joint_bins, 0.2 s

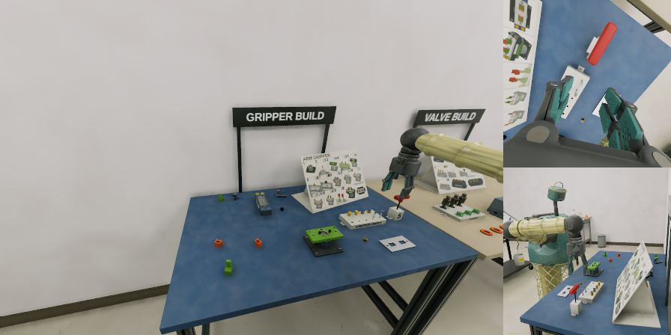R joints 127 63 55 73 -73 -95 -107, 768 -661 176, -2 2 -100, -92 -39 1, 56. Torso joints 525. Base. Camera 143 -5 560, 92 -3 -39, -3 -100 0

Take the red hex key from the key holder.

121 120 126 97 131 129 136 128 128 128 128 128
